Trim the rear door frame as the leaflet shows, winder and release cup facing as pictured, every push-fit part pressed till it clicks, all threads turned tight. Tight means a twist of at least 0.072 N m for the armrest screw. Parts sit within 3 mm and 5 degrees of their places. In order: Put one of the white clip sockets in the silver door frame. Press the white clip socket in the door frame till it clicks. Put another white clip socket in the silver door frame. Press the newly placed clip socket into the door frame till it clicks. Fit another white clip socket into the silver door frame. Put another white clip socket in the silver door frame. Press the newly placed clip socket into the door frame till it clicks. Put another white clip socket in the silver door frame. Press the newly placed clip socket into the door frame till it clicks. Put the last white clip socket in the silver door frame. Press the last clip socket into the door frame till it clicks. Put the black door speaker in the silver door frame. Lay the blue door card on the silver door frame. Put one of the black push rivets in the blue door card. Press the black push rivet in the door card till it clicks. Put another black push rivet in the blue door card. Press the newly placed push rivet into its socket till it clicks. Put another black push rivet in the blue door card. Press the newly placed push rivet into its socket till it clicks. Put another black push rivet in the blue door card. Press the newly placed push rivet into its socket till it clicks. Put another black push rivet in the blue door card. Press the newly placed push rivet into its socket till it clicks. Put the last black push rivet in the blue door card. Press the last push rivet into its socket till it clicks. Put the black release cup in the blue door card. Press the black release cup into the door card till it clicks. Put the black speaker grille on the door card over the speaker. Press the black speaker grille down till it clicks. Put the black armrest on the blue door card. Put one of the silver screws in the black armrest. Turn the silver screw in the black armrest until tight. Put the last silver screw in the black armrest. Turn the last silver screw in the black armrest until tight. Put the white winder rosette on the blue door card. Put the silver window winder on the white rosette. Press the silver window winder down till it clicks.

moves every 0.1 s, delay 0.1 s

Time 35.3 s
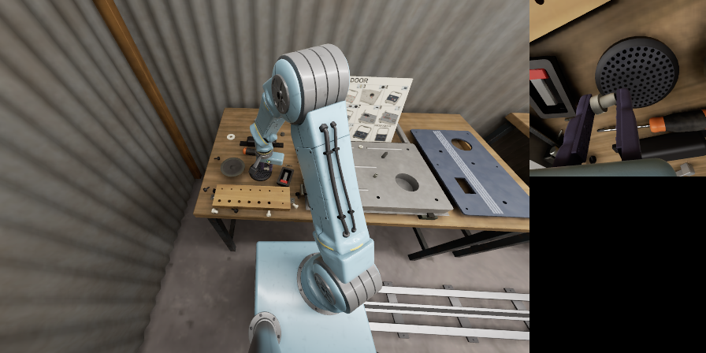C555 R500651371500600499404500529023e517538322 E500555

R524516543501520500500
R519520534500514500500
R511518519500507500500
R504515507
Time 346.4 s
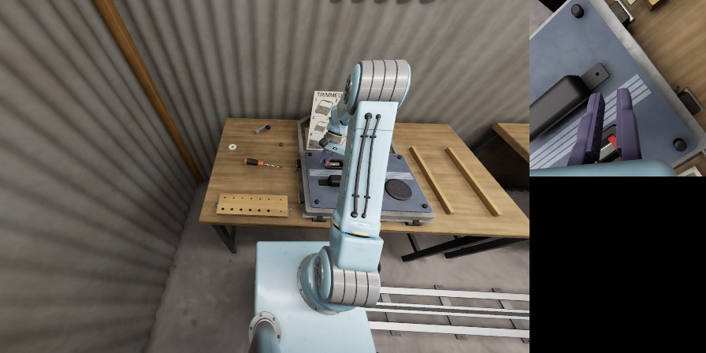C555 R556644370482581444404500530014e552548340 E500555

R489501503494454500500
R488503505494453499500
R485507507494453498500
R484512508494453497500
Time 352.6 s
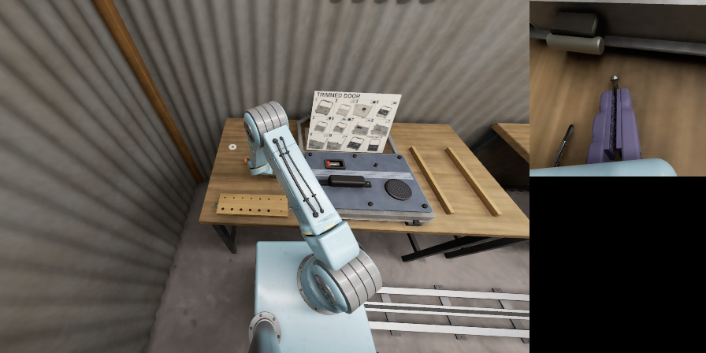C555 R529680383576560526533500406003e499573342 E500555

R500482497500512500500
R501481494500525500500e515495505
R501483493500536500500
R499486490499543500500
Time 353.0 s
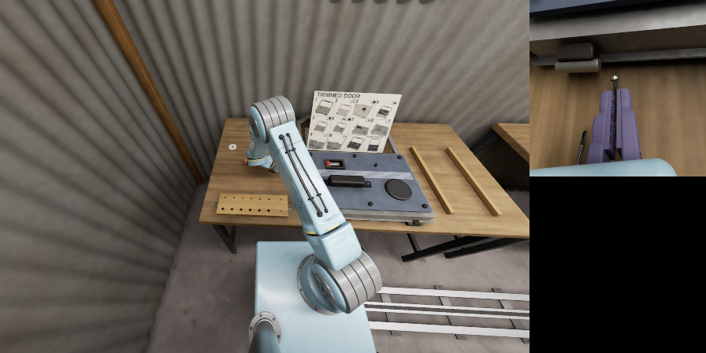C555 R529672381580560501500501400003e505570344 E500555

R497487489499547500500
R496487490499547500500
R496489491499547500500
R494492492500547500500
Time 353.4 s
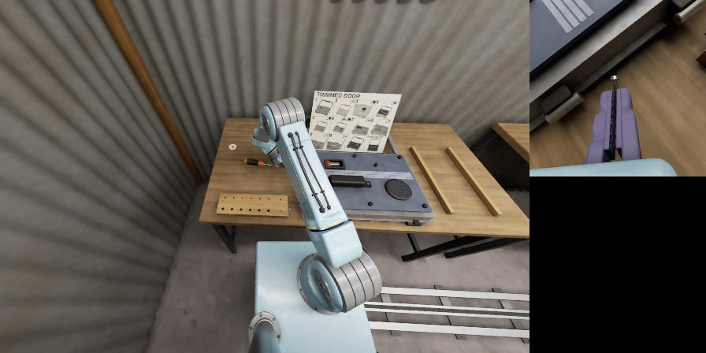C555 R528666377565560454443500418003e510574348 E500555

R493494492500548500500
R493496494499547500500
R493498496499547500500
R493500497500547500500
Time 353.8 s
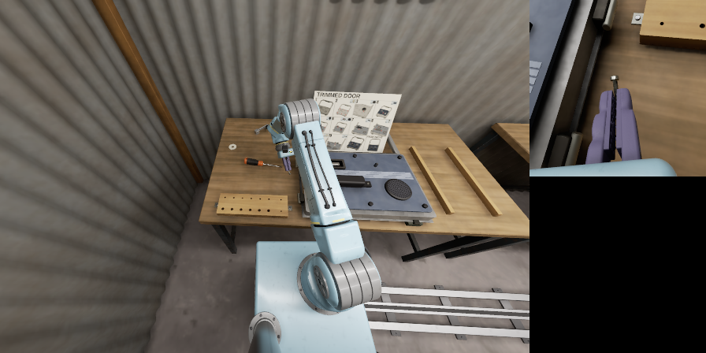C555 R525664374520560423403500475003e523578354 E500555

R493500498500547500500
R493500500500547500500
R493500501500546500500
R494500502500546500500
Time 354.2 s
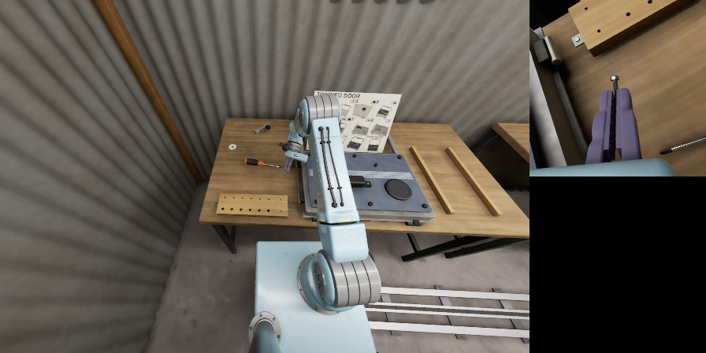C555 R521664373465560428410500543003e536575355 E500555

R495500503500544500500
R496500504500543500500e514479490
R497500504500542500500
R499500503499540500500
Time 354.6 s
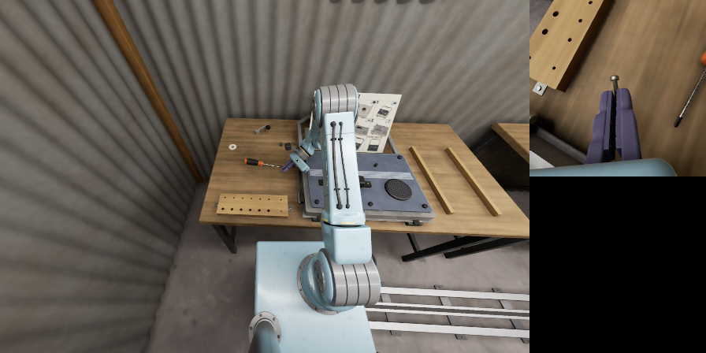C555 R519664375426560470462499593003e543564351 E500555

R499501503499540499500
R500501504500538499500
R500501503500537499500e490488491
R501502503500536500500e473494494
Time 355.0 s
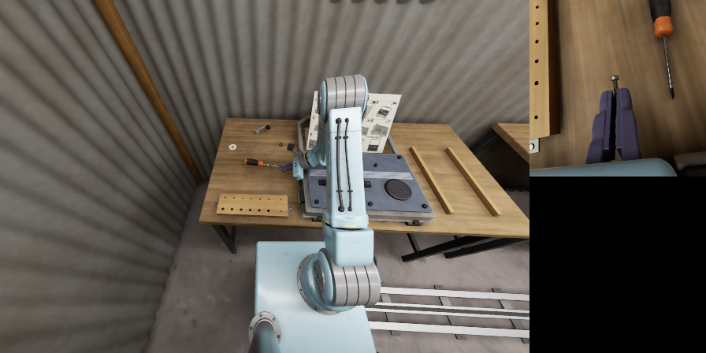C555 R518664377421560510512500599003e543559347 E500555

R501504502500536500500e453503497
R502505503500537499500e447506496
R503505503500536499500e456506495
R504507501500535500500e461507494
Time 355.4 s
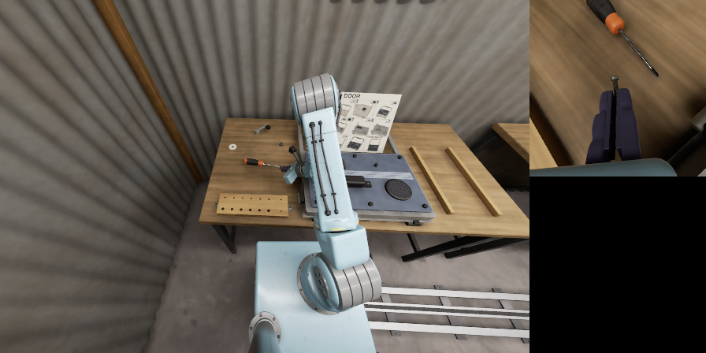C555 R519666378441560554567500574003e523559344 E500555

R503508500500534500500e460509493
R502508500500533499500e460509490
R503508499500533499500e451511485
R503508498500528500500e449515483
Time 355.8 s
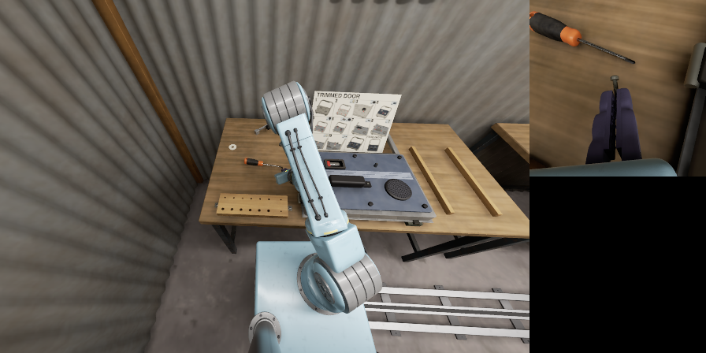C555 R521669378474561575594500533003e505563339 E500555

R501505499501519500500e458513484
R501504499500514500500e469510486
R501504500500512500500e474508487
R501505499500512500500e468513484
